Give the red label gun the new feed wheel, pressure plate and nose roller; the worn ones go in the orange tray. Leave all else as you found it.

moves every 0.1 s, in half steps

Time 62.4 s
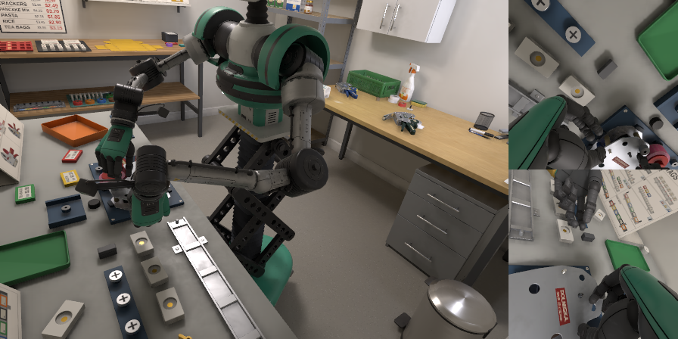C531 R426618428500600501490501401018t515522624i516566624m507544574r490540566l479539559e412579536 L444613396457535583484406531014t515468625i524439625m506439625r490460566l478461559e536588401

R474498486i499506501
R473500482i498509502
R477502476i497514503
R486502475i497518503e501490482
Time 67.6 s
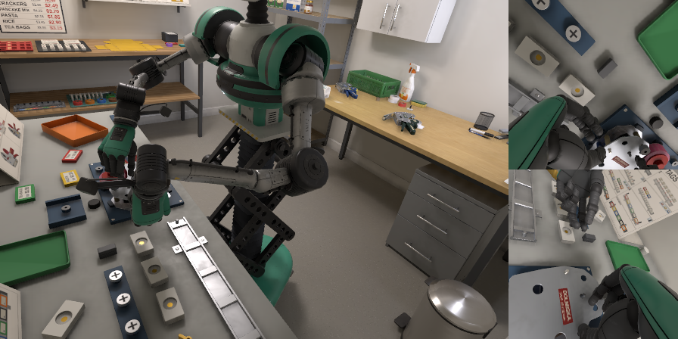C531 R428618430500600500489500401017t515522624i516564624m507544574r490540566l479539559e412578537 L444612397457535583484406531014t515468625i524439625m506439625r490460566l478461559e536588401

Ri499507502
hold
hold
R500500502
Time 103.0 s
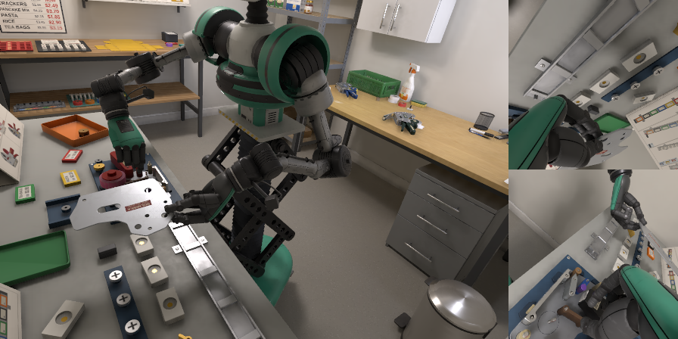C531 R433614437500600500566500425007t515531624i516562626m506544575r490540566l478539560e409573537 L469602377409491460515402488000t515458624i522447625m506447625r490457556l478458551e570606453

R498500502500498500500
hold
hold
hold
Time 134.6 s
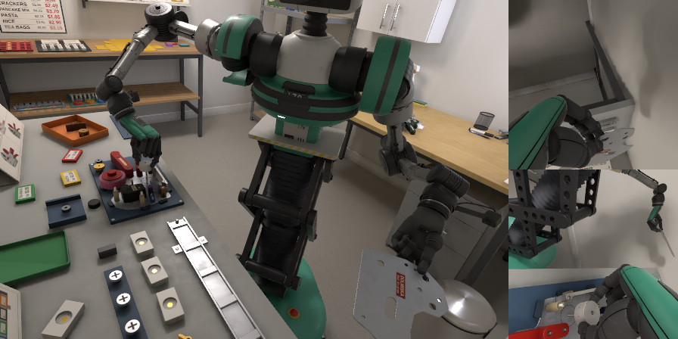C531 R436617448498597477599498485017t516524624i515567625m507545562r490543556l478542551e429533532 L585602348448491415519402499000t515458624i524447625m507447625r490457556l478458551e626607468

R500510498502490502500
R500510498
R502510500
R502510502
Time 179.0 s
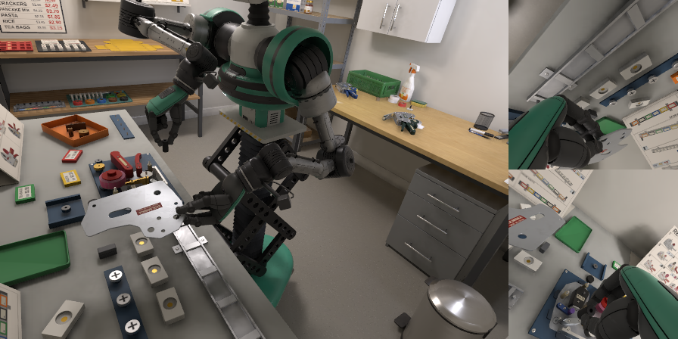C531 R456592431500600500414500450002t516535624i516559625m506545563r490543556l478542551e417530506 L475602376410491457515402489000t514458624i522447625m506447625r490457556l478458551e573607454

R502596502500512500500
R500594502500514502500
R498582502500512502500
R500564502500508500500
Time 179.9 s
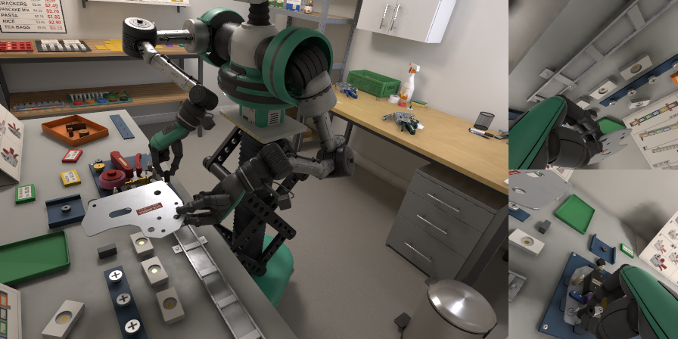C531 R456612431500600500409500458002t516535624i516559625m506545563r490543556l478542551e419542501 L475602376410491457515402489000t514458624i522447625m506447625r490457556l478458551e573607454

R487514494
R485518492
R485514492498502500500
R490508496
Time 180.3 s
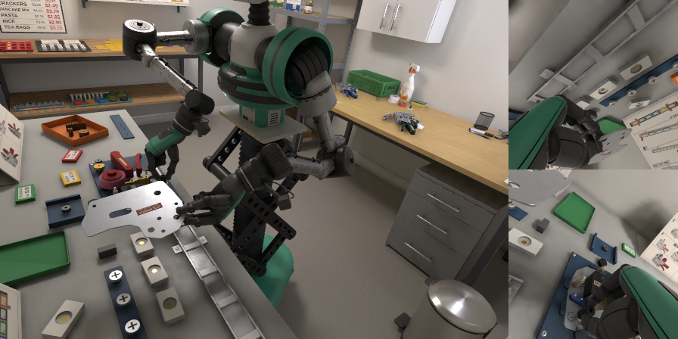C531 R453615430501600500409500459002t516535624i516559625m506545563r490543556l478542551e419544501 L475602376410491457515402489000t514458624i522447625m506447625r490457556l478458551e573607455

hold
hold
R500500500
hold
R500504500500498500500
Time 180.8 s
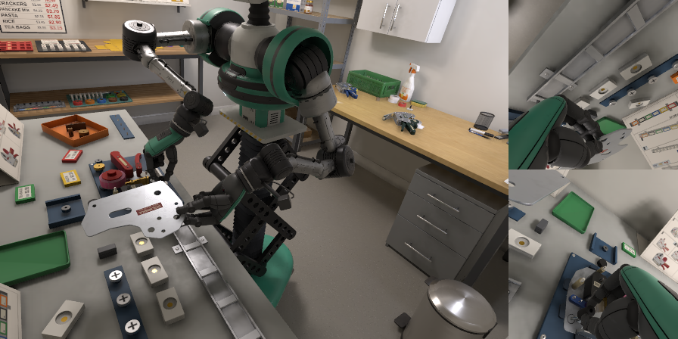C531 R453616429501600499409500459002t516535624i516559625m506545563r490543556l478542551e419544502 L475602376410491457515402489000t514458624i522447625m506447625r490457556l478458551e573607455

R502508500
R502510500502498502500
R502512500t500511497 Lt509457472i496519490m499522486
R500498500500500500500
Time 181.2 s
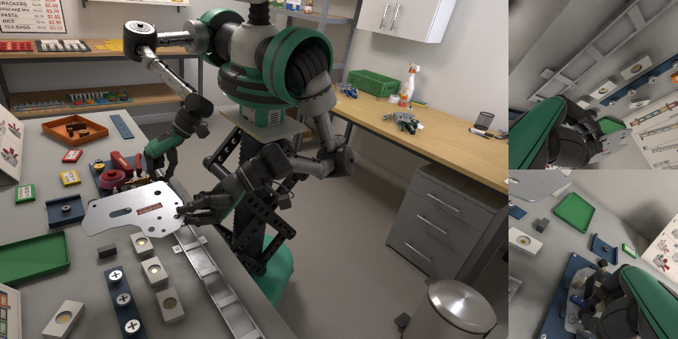C531 R453617429499600500409499458001t515536624i516559625m506545563r490543556l478542551e420545501 L475602376410491457515402489000t514458624i524448624m506447625r490457556l478458551e573607454

hold
Lt508457472i495516492
hold
Li495518491
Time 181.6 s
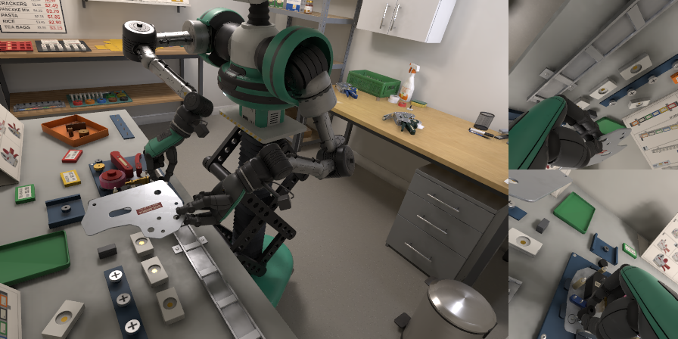C531 R453617429500600499409500459002t515535624i516559625m506545563r490543556l478542551e419545502 L475602376410491457515402489000t514458624i521447625m505447625r490457556l478458551e573607454

Li497520489
R500496502
R500490502 Li495517491
R500488500
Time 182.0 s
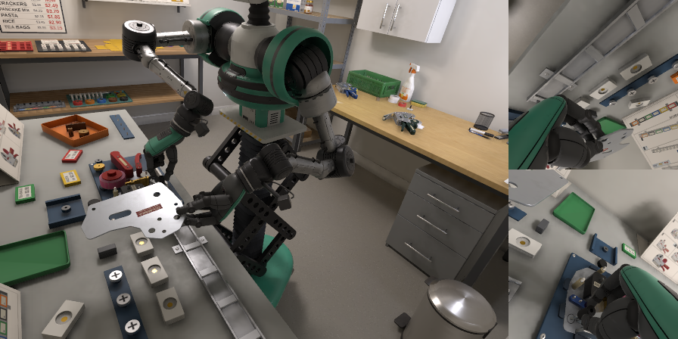C531 R453616430500600499409500459002t515535624i516559625m506545563r490543556l478542551e419544502 L475602376410491457515402489000t514458624i524448624m506447625r490457556l478458551e573607454

hold
hold
hold
R502500500500500502500
R506502501501500506500e507508493
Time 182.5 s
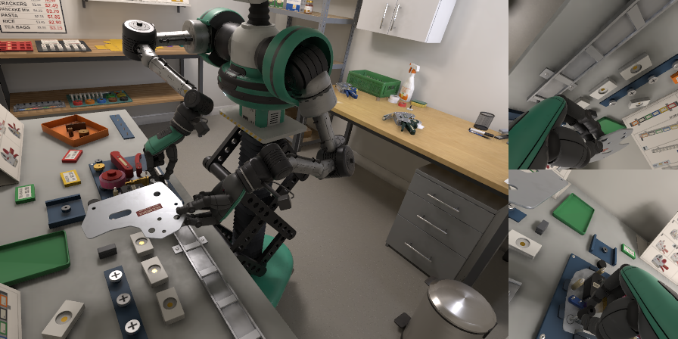C531 R453615429500600499409499459002t515535624i516559625m506545563r490543556l478542551e419544502 L475602376410491457515402489000t514458624i524448624m506447625r490457556l478458551e573607454

R508504501501500508500e507518493
R506508501e505524497
R502512500e500524502
R500512500e497522506
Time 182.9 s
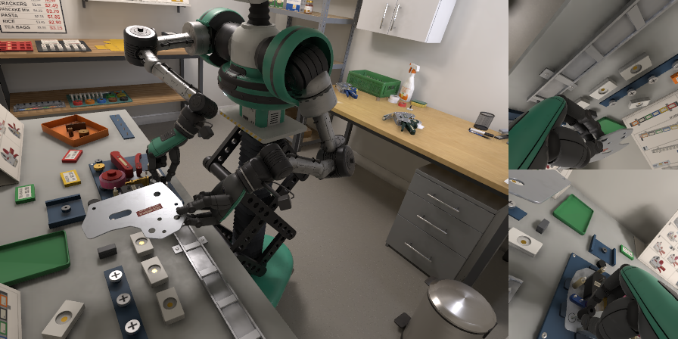C531 R454616429496600500409496459002t515535624i516559625m506545563r490543556l478542551e420548501 L475602376410491457515402489000t514458624i524448624m506447625r490457556l478458551e573607455

R500512502e499524504
R502512502e499524504
R502512502e499520504
R502512500
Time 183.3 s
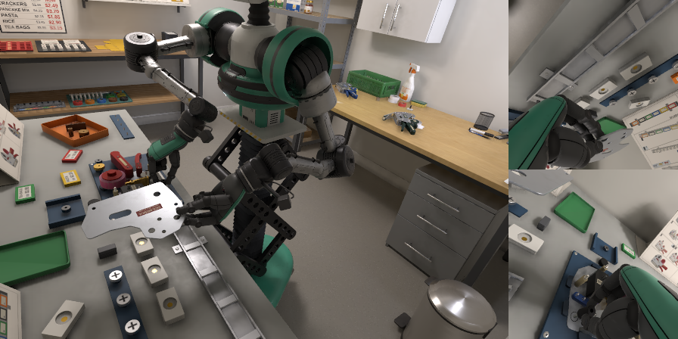C531 R454619429496600499409496459002t515535624i516559625m506545563r490543556l478542551e420553501 L475602376410491457515402489000t514458624i524448624m506447625r490457556l478458551e573607454

R500512500
R500512500
R500512502
R502512502
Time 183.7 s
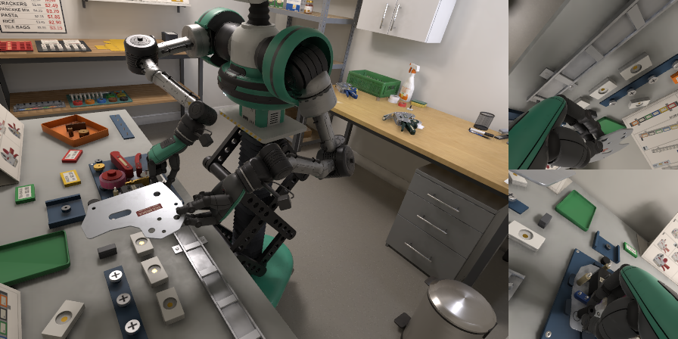C531 R453621429496600499409496459002t515535624i516559625m506545563r490543556l478542551e420554501 L475602376410491457515402489000t514458624i524448624m506447625r490457556l478458551e573607454

R502512502
R502512502
R502510502
hold
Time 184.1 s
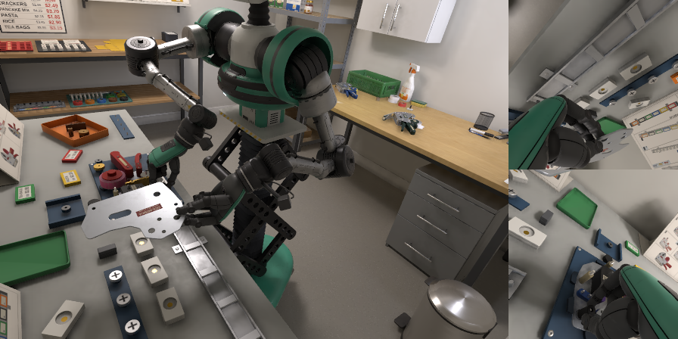C531 R453624429496600499409496459001t515536624i516560625m506545563r490543556l478542551e421555501 L475602376410491457515402489000t514458624i524448624m506447625r490457556l478458551e573607454

hold
hold
R502498502t501505498i501494498
Rt500499500i500499500
R502496502i500501500
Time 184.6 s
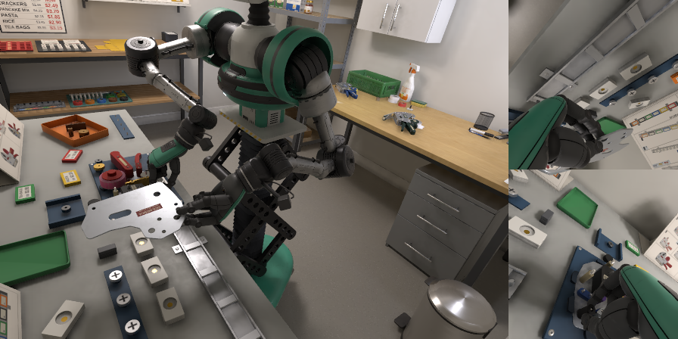C531 R454624429496600499409496459002t516536624i516561626m506545563r490543556l478542551e421555501 L475602376410491457515402489000t514458624i524448624m506447625r490457556l478458551e573607455

R500494500t500498500i500501500
R500492500t500498500i500501499
R500490500t500497500i500502499
R500484500t499494500i499505500m500498503r500498503l500499501
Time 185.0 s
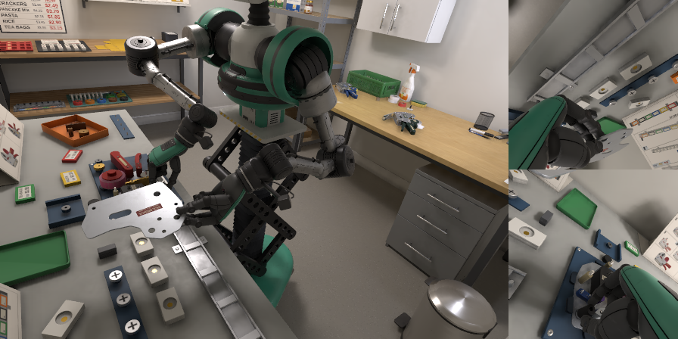C531 R454623430496600499409496459006t516533624i516563625m506545563r490543556l478542551e421555501 L475602376410491457515402489000t514458624i524448624m506447625r490457556l478458551e573607455

R500476500500498500500m500498505r501497504l501498505
R493458503500488500500i500502500m500499507r500499506l500499504
R489446504500480498500t500498500r500500504l500499502
R489458504500484498500i500499500m500500504r500500502l500500502e479468519
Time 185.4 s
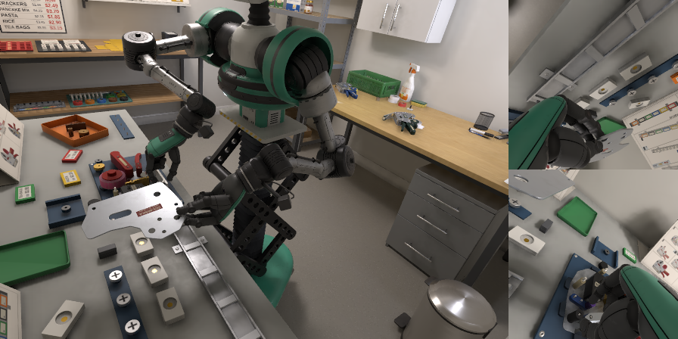C531 R453615430497600499412496452012t515528624i515567625m506543570r490541562l478540555e418551504 L475602376410491457515402489000t514458624i524448624m506447625r490457556l478458551e573607455

Rr500500502
Rm500500502r500500502
Rm500500502r500500502l501500502
R493500503500496500500t500497500i500503500m500501502r500500502 Lt509456471i495518491
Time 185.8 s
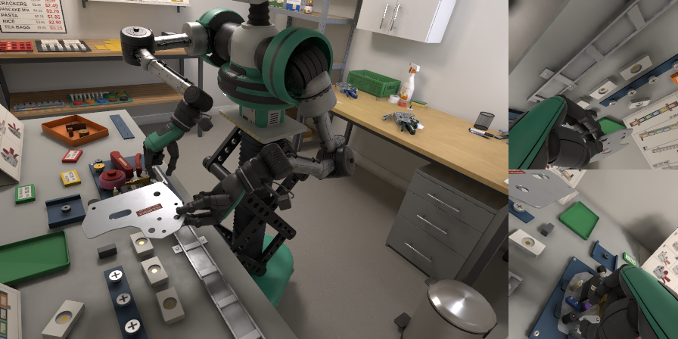C531 R452613430497600499414497450012t515527624i515567626m507543573r490541564l478540557e416549505 L475602376410491457515402489000t514458624i524448624m506447625r490457556l478458551e573607454

R461498518500482500500t500492500i500507500
R424498535500468498500l500500501
R402498545500460498500
R398498547500458498500e445474621
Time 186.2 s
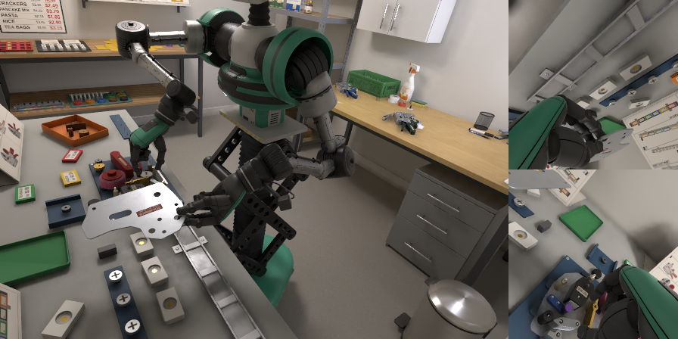C531 R440613436497600499425498434024t515520624i515573626m507543574r490541566l479540559e407546520 L475602376410491457515402489000t515458624i525448624m506447625r490457556l478458551e573607454

R400498545500458498500e457474621
R402498545500458498500e469478619
R402500545500458498500
R400496545500458498500
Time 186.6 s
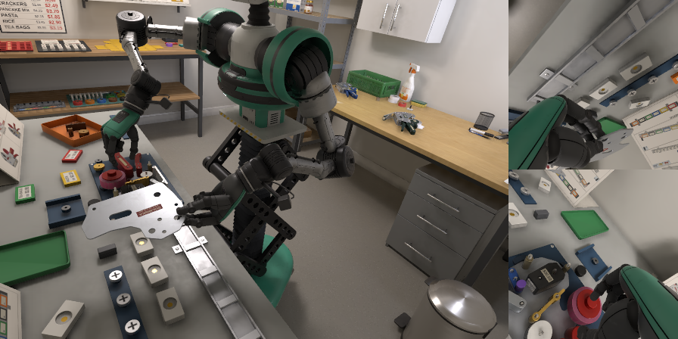C531 R419613445498600499447499415024t515520624i515574626m507543574r490541566l478540559e401542544 L475602376410491457515402489000t515458624i525448624m506447625r490457556l478458551e573607454

R400498545500458498500
R404502542500460498500
R426518531500464498500
R454532519500468500500e501500516
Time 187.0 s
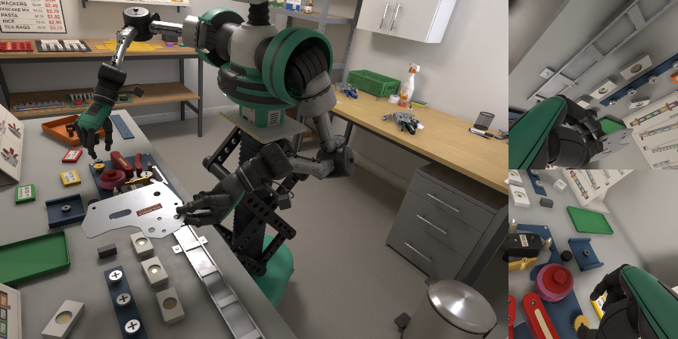C531 R401614453500600500473500404024t515520624i515574626m507543574r490541566l478540559e401540559 L475602376410491457515402489000t515458624i525448624m506447625r490457556l478458551e573607454

R480526509500480500500
hold
hold
hold
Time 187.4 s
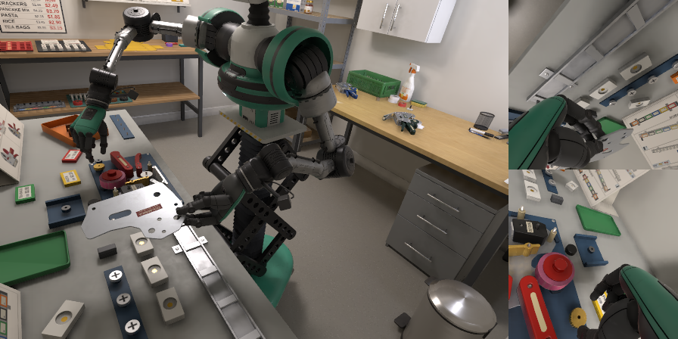C531 R399618454501600500482500402024t515520624i515574626m507543574r490541566l478540559e401540559 L475602376410491457515402489000t515458624i525448624m506447625r490457556l478458551e573607454

R500516502
R499530504
R499536504
R501530504
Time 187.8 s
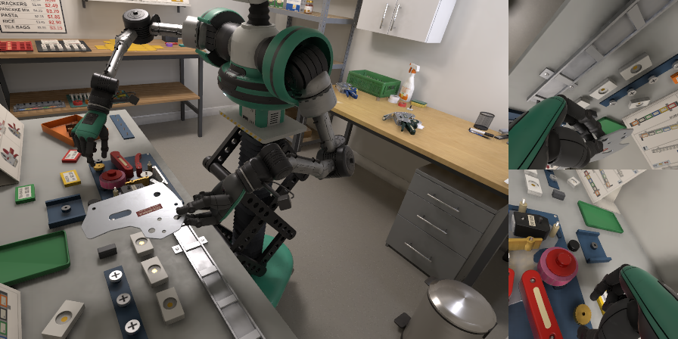C531 R398622455501600500481500402024t515520624i515574626m507543574r490541566l478540559e401543558 L475602376410491457515402489000t515458624i525448624m506447625r490457556l478458551e573607454

R502524502
R502520502
R500512500
hold
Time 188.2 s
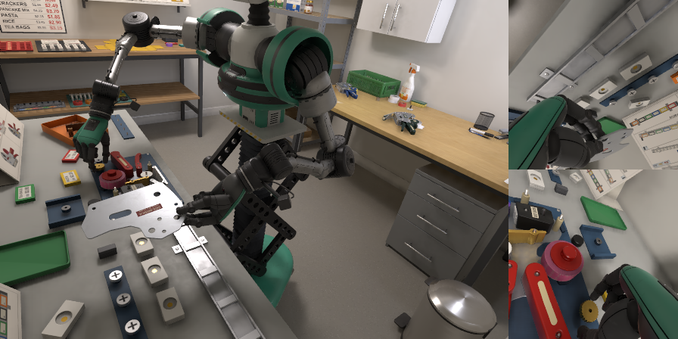C531 R399627455501600500481500402024t515520624i515574626m507543574r490541566l478540559e401545558 L475602376410491457515402489000t515458624i525448624m506447625r490457556l478458551e573607454

hold
hold
R498498500t500505500i500494500
R498498498
R498498498502498500500i500494500
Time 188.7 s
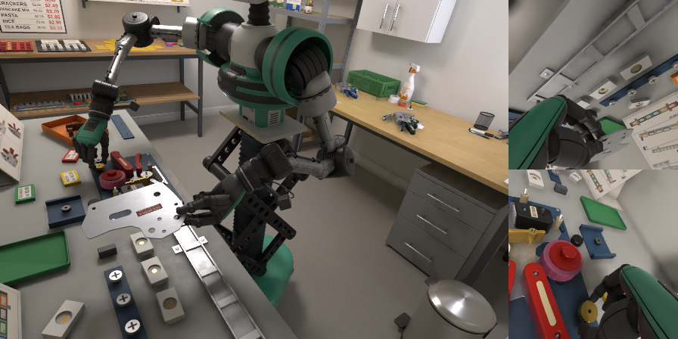C531 R398627455500600500481500402019t515523624i515570626m507543574r490541566l478540559e401545558 L475602376410491457515402489000t515458624i525448624m506447625r490457556l478458551e573607454

Rt500504500i500496499 Lt510456471i494519490m499521487
R500500500500500500500
Rt500499500
R500496502t500504499i500493499m500500499
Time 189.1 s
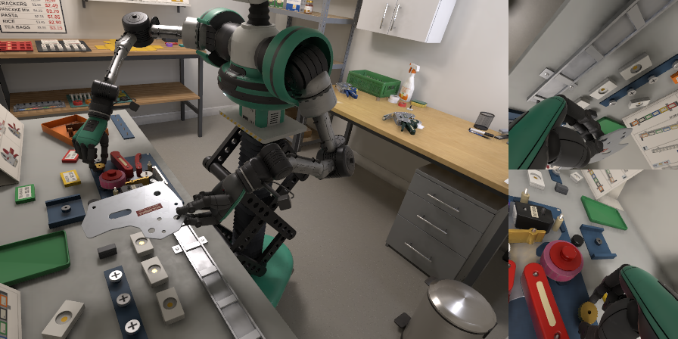C531 R398627454501600500482500402016t515524624i515567625m507544574r490541566l478540559e401545557 L475602376410491457515402489000t515458624i523447624m506447625r490457556l478458551e573607454

R500492500t501510498i501489498m500500497r500500497l500500498
R500488500t501515497i502486497m500500497l501500497
R502480500500498500500m500500497r500500497
R500460500500484500500t501515496i502486496m500500497r500500497l501501498
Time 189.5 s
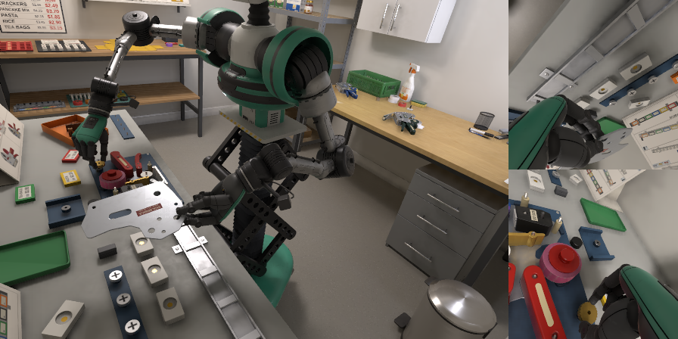C531 R399624455501600501483501401014t515526624i515565626m507544570r490541562l479540556e401544558 L475602376410491457515402489000t515458624i523447624m506447625r490457556l478458551e573607454

R500442498500466500500m500500497l500500498
R507436497500452500500t501513497m500500497r500500497l500500498
R519442495500446500500i502486496m500500497l500500498
R540460492500442500500m500500497r500501497l500501498e498504486
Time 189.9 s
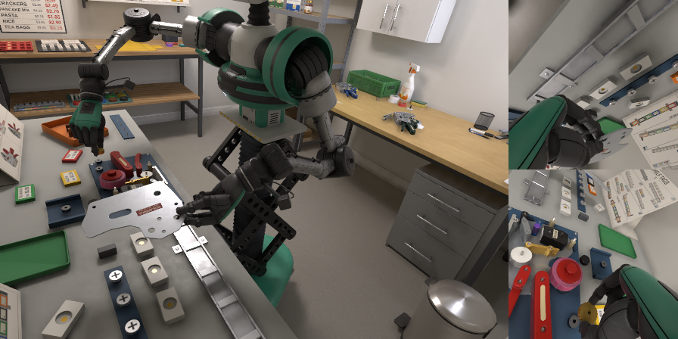C531 R401612454500600501517501401014t515526624i515565625m507544566r490540559l479540554e401541559 L475602376410491457515402489000t515458624i523447624m506447625r490457556l478458551e573607454

R559478487500440500500i502487496m500500497l500501498e498508475
R569492485500440500500t501512497i502488496r500501498l500501498e498514463
R573498485500440498500i502488497m500501498r500501498e499518457
R577502486502440498500t501513497l500501499
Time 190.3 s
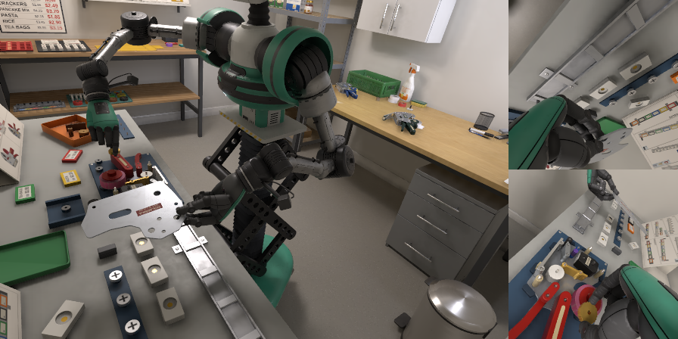C531 R415610451500600501556501417014t515526624i516565625m507544563r490542556l478541551e401543553 L475602376410491457515402489000t515458624i523447624m506447625r490457556l478458551e573607454

R577502486502440500500t501514496i502486496r499501499
R577502484500442500500
R575504485500442500500t501513497
R565514488500442500500r500501500e510516437
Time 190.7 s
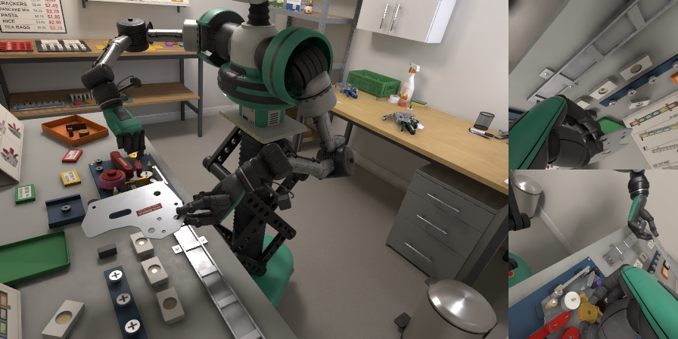C531 R429611448500600501582501443014t515526624i516565626m507545563r490542556l478542551e401547542 L475602376410491457515402489000t515458624i523447624m506447625r490457556l478458551e573607454

R550526492502442500500e514518435
R531540495502444498500t502514497e518526440
R519546497500450498500e518528448
R508534499500470500500e511520469
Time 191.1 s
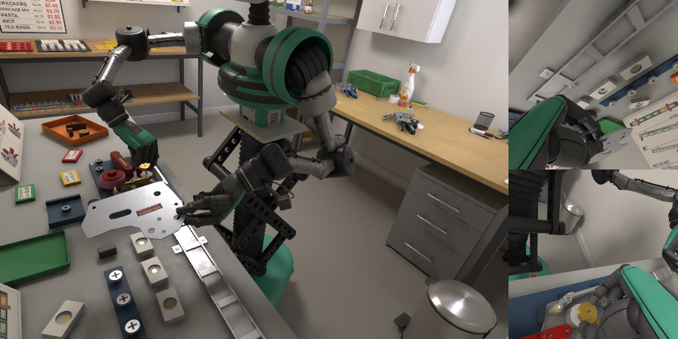C531 R436619447500600501598500482014t515526624i516565625m507545563r490543556l478542551e404552530 L475602376410491456515402489000t515458624i523447624m506447625r490457556l478458551e573607455

hold
hold
R500496502500500500500t501513497i502487497 Lt509456471
hold
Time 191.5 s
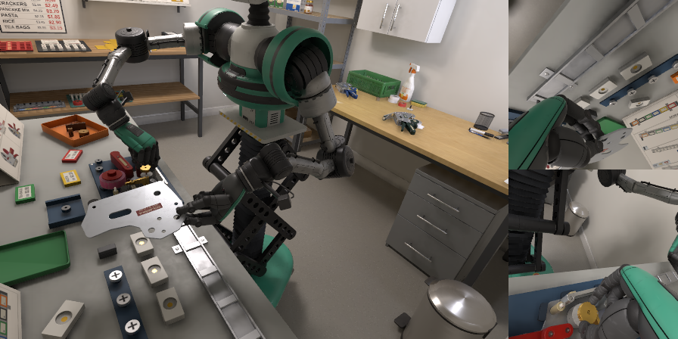C531 R436619447500600501599501483014t515526624i516565626m507545563r490543556l478542551e405553528 L475602376410491457515402489000t515458624i523447624m506447625r490457556l478458551e573607454

R500500500t500512497i501488496
R500504500496500499500t500510498i500490497
R502506500492498499500t500508499i500492498
R502508502t501509498i501491498
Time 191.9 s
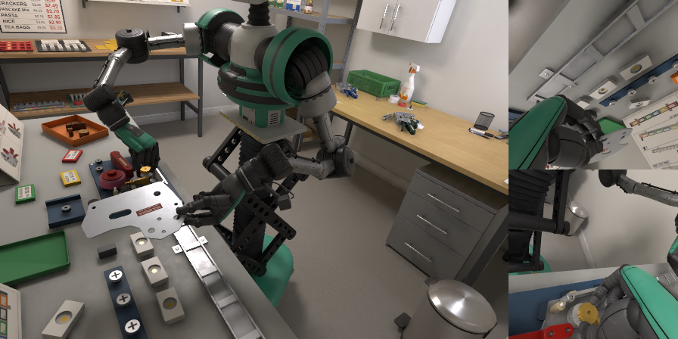C531 R437620447500600499599500484015t515525624i515565626m507545563r490543556l478542551e405554529 L475602376410491457515402489000t515458624i523447624m506447625r490457556l478458551e573607454

R502508502t501510498
R500508502t501508498i502492498
R500508500t500507498i501493498m500500501
R500508500t500506498r500499501l501499501
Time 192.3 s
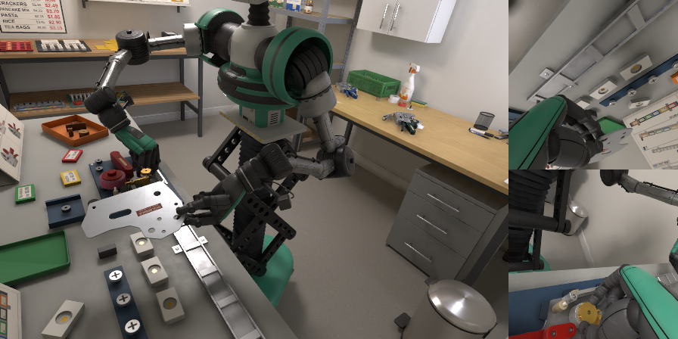C531 R437622447500600498599499484015t515525624i515566626m507545563r490543556l478542551e405555530 L475602376410491457515402489000t515458624i523447624m506447625r490457556l478458551e573607454

R500508500t501508498i501492498m500500502
R500506500t501512497i502488497
Rt501515497i502486496m499500500r500501500
Rm500500499r500501499
Ri502486496l500501499
Rt501511497i502489497
Rt500504499i500496499l500499500
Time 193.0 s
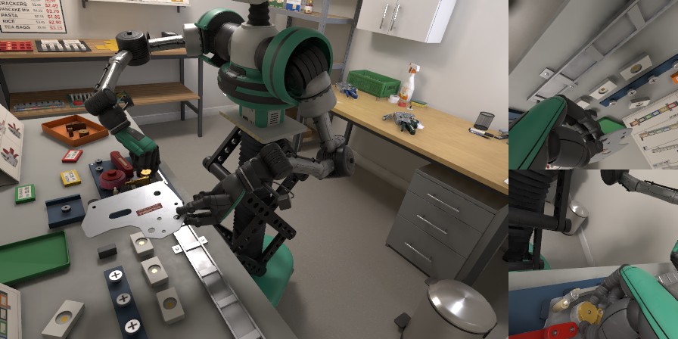C531 R437623447500600498599499484015t515525624i515566625m507545564r490543556l478541551e405555529 L475602376410491457515402489000t515458624i523447624m506447625r490457556l478458551e573607454

R502498500t500499500i500501500m500500501r500500501l500499501
Rt500499500i500501500
R500496500t500498500i500502500 L498500502500504500500
R500494500t500498500i500502500 L484504514500518502500
R500490500t500497500i500503500 L467508527497536504500
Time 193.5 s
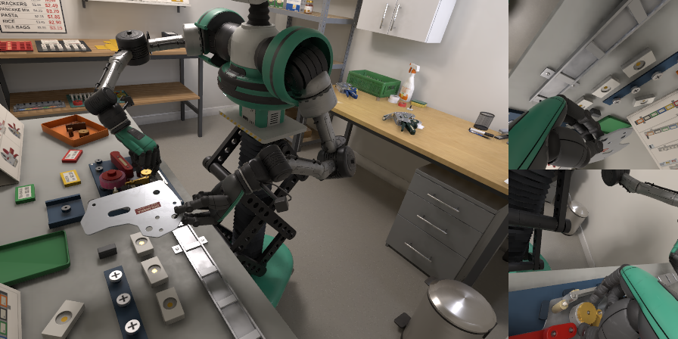C531 R437622447500600498599499484018t515523624i515568626m507545565r490543557l478541552e405555529 L473602377408491461515402488000t515458624i523447624m506447625r490457556l478458551e573607453

R500484500t500499500i500504500m500500502r500499501l501500501 L454510537497550504500
R500474500500504498500m499499505r500500503 L449512541495558503500
R498454500500518498500m499499507r500498505l501498505e491472519 L447512542495560505500
R493436503500534500500m500500506r500500504 L445512542497558506500
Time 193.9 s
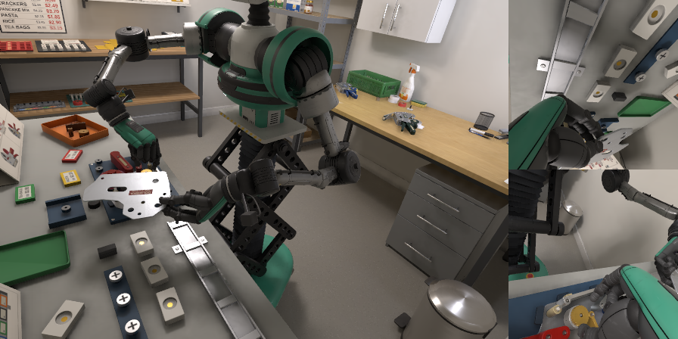C531 R436615447501600498597499477021t515522624i515572626m506543571r490541561l479539555e404552531 L462605388401488502512402485000t515458624i523447624m506447625r490457556l478458551e573605442

R477436519502548500500m500499503r500500502l500500503 L445512542497558504500
R458446536502556498500m500500502r500500502l500500503 L445512542495558503500
R440458549500560498500m500500502l500500502 L443512544495560503500
R433466554500558500500r500500502e494470602 L441512543497558504500
